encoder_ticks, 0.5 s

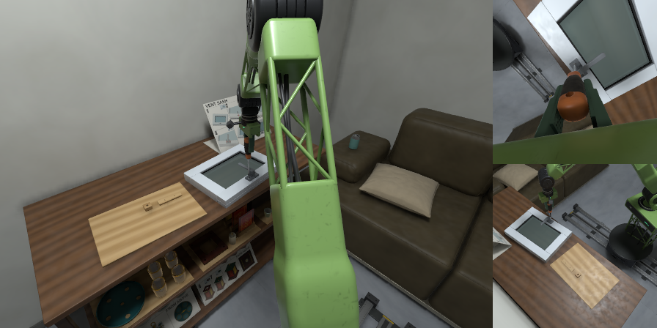R joints 17 35 97 0 48 -107, 833 -231 206, 0 0 -100, 100 0 0, 31. Torso joints 598. Camera 21 157 738, 75 -35 -56, -42 -91 0
2237,2443,3150,2050,2597,833,31,598

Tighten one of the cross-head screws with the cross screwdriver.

2237,2447,3154,2049,2590,1132,1,598
